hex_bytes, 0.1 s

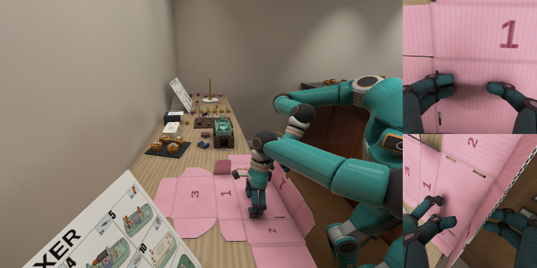R 271 416 579, -39 89 -22, 78 45 43, 42, tips 0 -29 129, 12 33 131, -12 28 131. L 156 475 473, -11 99 -3, 2 4 100, 51, tips 0 35 130, 12 -33 132, -12 -33 132. Base. Camera 479, -1 40 92, 100 3 0

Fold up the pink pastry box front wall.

8467988497D582C87CCA1800800800800800800800800800800800800800800800875800800800800800800800800800800800800
